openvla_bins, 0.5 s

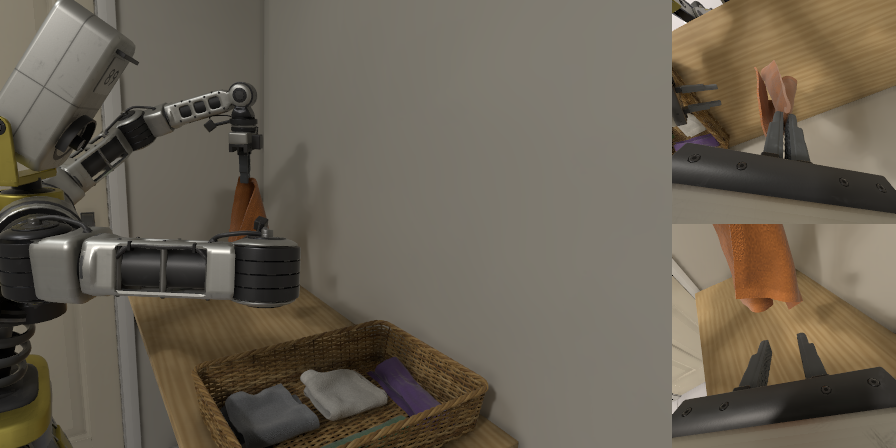R -189 116 1045, -12 29 95, 99 -1 13, 34. L -237 -120 1168, -3 96 27, 8 -27 96, 4. Base. Camera 532, 4 -98 -21

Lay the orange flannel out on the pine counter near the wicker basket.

117 114 138 134 158 136 80 128 129 128 131 58 114 0 128 128 128
